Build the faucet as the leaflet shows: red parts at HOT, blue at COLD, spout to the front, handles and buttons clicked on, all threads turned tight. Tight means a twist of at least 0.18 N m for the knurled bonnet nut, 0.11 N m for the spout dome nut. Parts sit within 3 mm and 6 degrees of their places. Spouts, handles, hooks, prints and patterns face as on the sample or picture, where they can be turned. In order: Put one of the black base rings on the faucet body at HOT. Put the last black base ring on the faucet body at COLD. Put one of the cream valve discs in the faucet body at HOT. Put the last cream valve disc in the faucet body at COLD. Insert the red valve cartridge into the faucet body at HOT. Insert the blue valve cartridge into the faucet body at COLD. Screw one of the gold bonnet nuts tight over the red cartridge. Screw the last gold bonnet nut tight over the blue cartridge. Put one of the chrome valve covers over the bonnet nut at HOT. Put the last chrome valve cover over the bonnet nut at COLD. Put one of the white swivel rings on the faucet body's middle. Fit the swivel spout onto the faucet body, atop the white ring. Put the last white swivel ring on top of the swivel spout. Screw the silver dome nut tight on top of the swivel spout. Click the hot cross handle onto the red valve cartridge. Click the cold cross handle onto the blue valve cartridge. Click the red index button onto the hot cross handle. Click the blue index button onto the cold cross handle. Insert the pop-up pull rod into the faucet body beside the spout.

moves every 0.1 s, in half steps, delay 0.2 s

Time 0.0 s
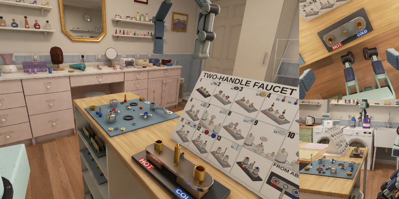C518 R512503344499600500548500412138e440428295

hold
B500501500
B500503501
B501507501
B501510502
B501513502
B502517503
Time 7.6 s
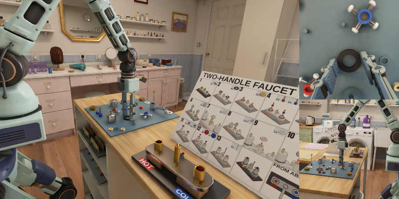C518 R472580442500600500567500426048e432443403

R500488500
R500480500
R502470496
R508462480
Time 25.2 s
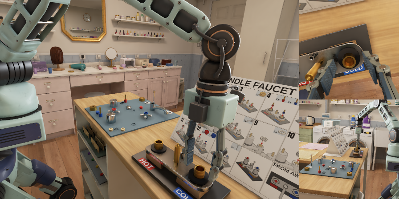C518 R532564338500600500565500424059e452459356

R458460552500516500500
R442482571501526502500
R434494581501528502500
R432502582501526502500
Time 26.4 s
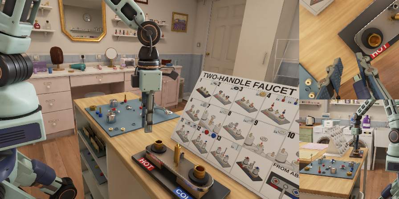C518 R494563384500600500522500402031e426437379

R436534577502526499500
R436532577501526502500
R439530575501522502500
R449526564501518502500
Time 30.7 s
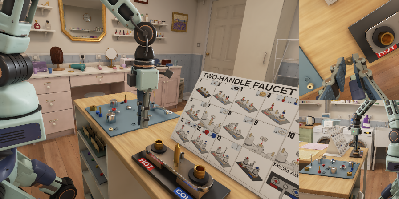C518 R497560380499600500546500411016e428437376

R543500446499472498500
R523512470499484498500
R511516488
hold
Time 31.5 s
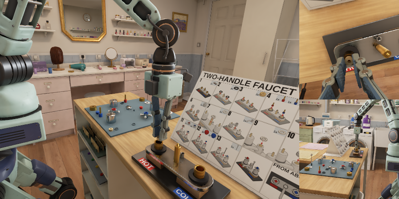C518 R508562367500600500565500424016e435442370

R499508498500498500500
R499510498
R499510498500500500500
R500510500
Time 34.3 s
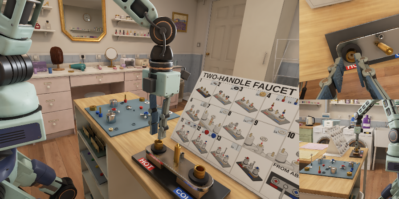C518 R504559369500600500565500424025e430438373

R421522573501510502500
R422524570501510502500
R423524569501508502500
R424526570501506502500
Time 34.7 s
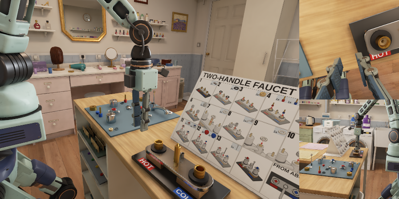C518 R487562384500600500559500420031e420434378

R424530570500508500500
R425534568500508500500
R427534567501508502500
R437532557501506502500
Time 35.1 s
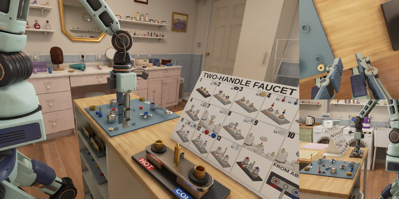C518 R470568399501600499554499416031e414432384

R460530537501504502500
R481522518
R494510506
hold
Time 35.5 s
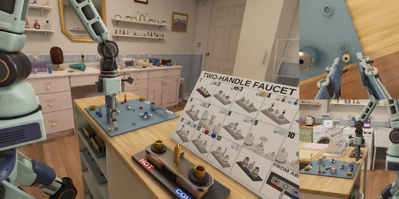C518 R459575409500600499551499414031e415432387

hold
hold
R502510499
R503520501
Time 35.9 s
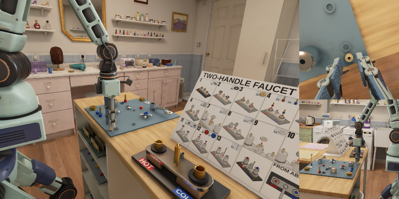C518 R458576410500600500551500414031e415433387

R501520502
R500512500
R499506498
hold
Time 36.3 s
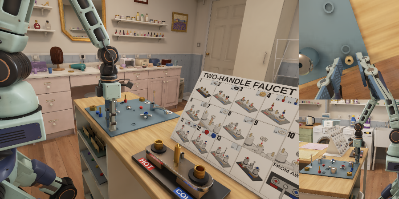C518 R459579410500600500551500414031e419434388

hold
R500500500502500499480
hold
R500500500500500500500
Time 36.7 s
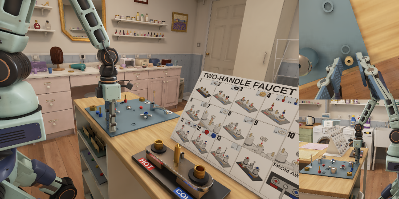C518 R459580410500600500551500414030e419434388

hold
hold
hold
R500500500500500500493
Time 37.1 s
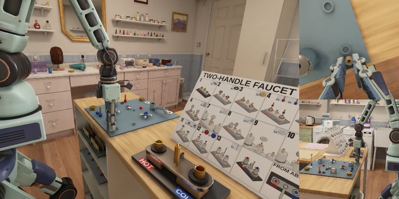C518 R459580410500600500551500414016e419434388

R500494500
R500488500
R500478500
R503470498
R518462483
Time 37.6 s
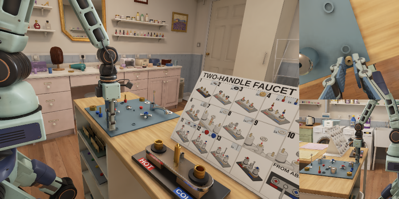C518 R459578410500600500551500414016e417433387

R536456464
R556458443500498500500
R568466430498494501500
R575474425498492501500
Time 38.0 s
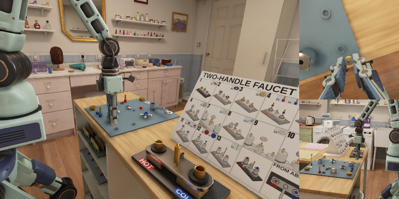C518 R464569404500600500551500414016e412431384

R577476424
R575478422499496498500
R577478424499494498500
R577478424499494498500
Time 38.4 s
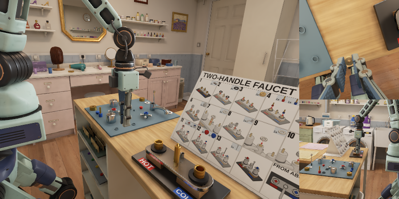C518 R481563388499600501555501417016e419433379

R575478425499494498500
R575478422499494498500e541522468
R577478424499496498500e544524465
R577480424499496498500e546528469
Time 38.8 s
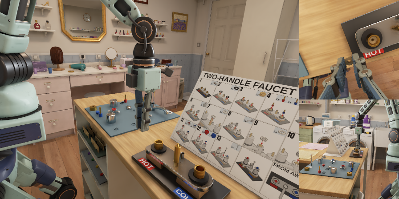C518 R498558371499600501559501419016e428438373

R577484424497494499500e551534468
R575492422497494499500
R577500421499496498500
R572516427501496497500
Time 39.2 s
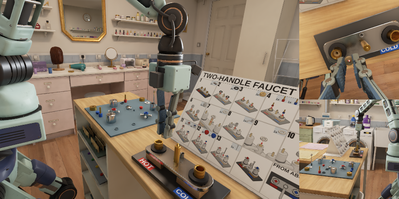C518 R515554355499600500562501422016e440446365

R566528436499496498500
R547534456499496498500
R526530478
R507516493
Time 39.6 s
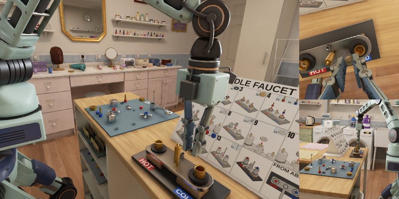C518 R530558340499600500565501424016e451458358

R501504497
hold
hold
hold
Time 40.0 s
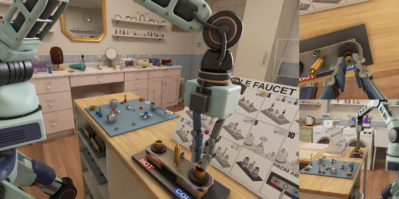C518 R532561338500600500565500424016e452459357

R501504502
R501508502
R501510502
R501510502
R500510500
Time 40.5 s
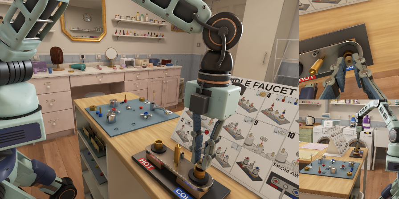C518 R532562338500600500565500424016e453459357

R500510500
R500508500
R500506500
hold
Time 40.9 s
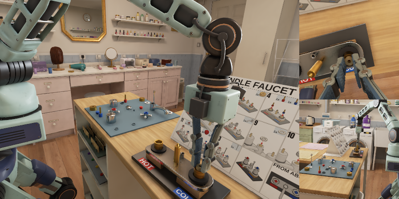C518 R532565338500600500565500424016e453460357

hold
R500502500500500500510
R500502500500500500509
hold
hold
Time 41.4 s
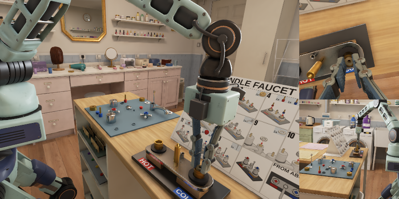C518 R532565338500600500565500424019e453460357

R500500500
R500496500
R500488500
R500480500
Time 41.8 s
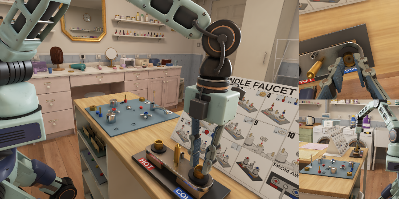C518 R532565338500600500565500424025e453460357

R495470511
R489458527
R478458553500500500496
R466474581
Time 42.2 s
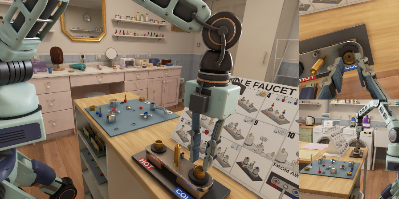C518 R531559340500600500565500424025e451456359

R457488597
R456496600
R457502601
R457504604
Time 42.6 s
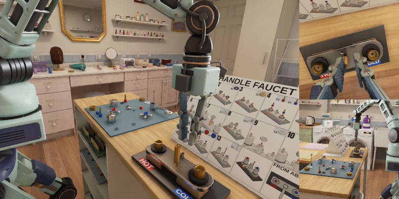C518 R523554357500600500565500424021e442447368

R456502602
R456502602
R456504602
R457504601
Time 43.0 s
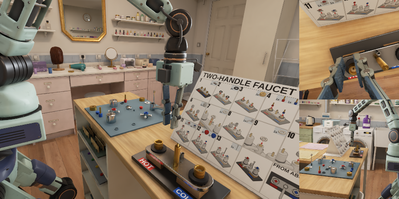C518 R514555380500600500565499424021e436441377

R456504602
R457502601
R457504601
R456504602
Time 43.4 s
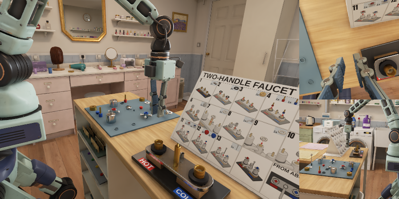C518 R504556402500600499565499424021e431439385

R455502601
R456502600
R457504601
R457504601
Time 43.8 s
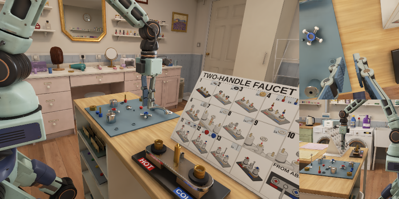C518 R494556424500600499565499424021e428438392

R456504602
R457506601
R456508602
R455510601
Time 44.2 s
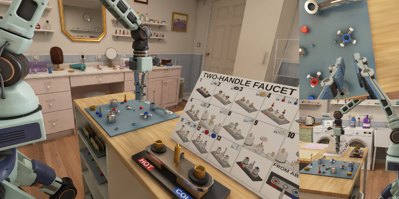C518 R484557447500600499565499424021e427440401

R456510602
R457512601e508522543
R457512601
R457514601
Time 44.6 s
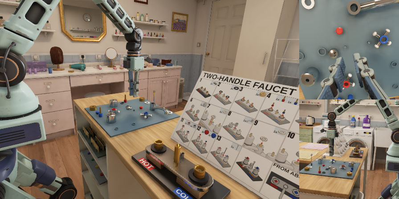C518 R474559469500600499565499424021e428444412

R457516601
R457516597
R464516580
R477516552
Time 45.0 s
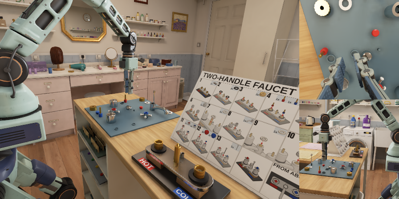C518 R464563491500600499565499424021e428451425

R491512526
R497504509
hold
hold
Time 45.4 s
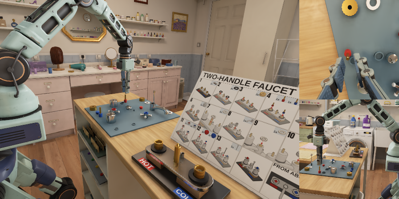C518 R460565501500600499565499424021e428455430

hold
R500514500
R498530501
R497542499
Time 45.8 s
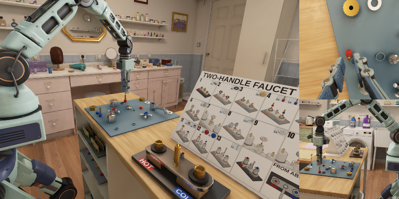C518 R460566501500600500565500424021e428455430

R500542500502500499500
R500534500
R500522500
R500510500
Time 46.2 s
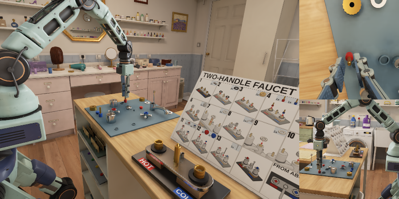C518 R460574501500600500565500424021e430458432

hold
hold
hold
R500500500500500500479
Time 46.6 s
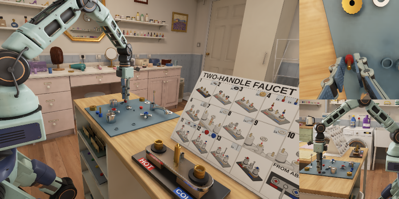C518 R459576501500600500565500424021e430459433

hold
hold
hold
hold
hold
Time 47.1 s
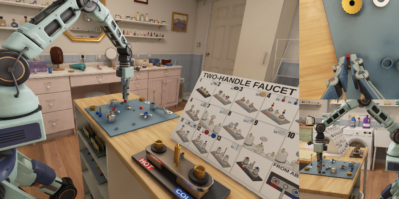C518 R460576501500600500565500424007e430459433

R500496500
R500490500
R500482500
R500474500
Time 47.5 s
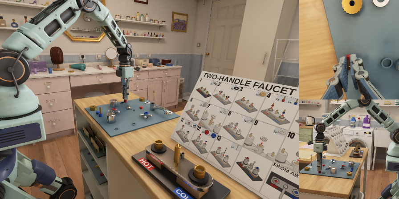C518 R459576501500600500565500424006e430458432

R505466487
R513460462
R523462434
R530470412
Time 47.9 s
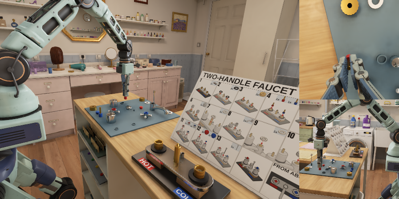C518 R461568497500600500565500424006e428454428

R535478402
R536482396
R538484395
R538486395
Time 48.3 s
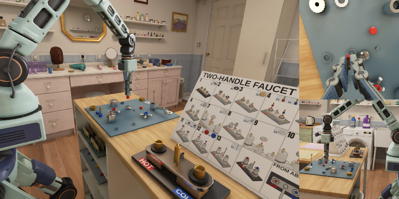C518 R468563477500600501565500424006e427445414

R536486396
R536486396
R536486396
R536486396
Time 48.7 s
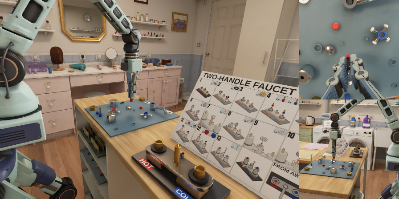C518 R476560454500600501565500424006e425439402

R537486398
R536486396
R538486395
R538488395
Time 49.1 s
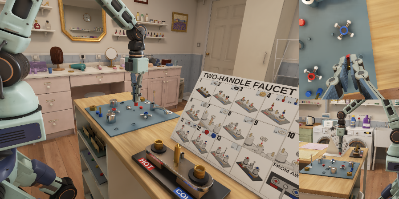C518 R485557431500600501565501424006e423436392

R536490396
R536492396
R538494395497500499500
R538498395
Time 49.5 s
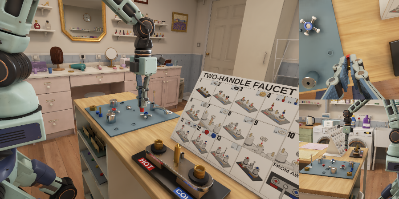C518 R493554408500600501565501424006e423435385

R538500395e520508465
R536502396
R534502397
R534504400
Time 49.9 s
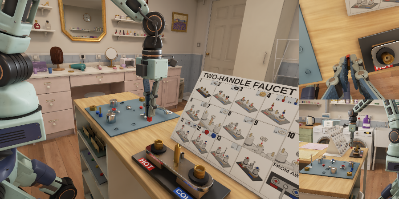C518 R501554385500600501565500424006e427437378

R529510418
R517520450
R509518477
R503510493
